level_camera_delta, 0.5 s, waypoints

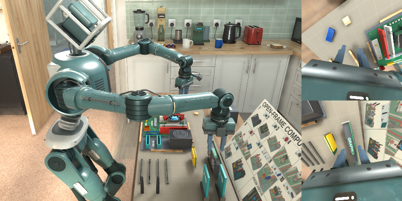R 251 570 790, 0 100 0, 100 0 -2, 37. L 183 571 1262, 0 100 0, -67 0 -74, 37. Base. Camera 683, 0 42 91, 100 0 0

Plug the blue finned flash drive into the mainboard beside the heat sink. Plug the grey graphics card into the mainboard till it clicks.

R500500500 L561536563500524499500
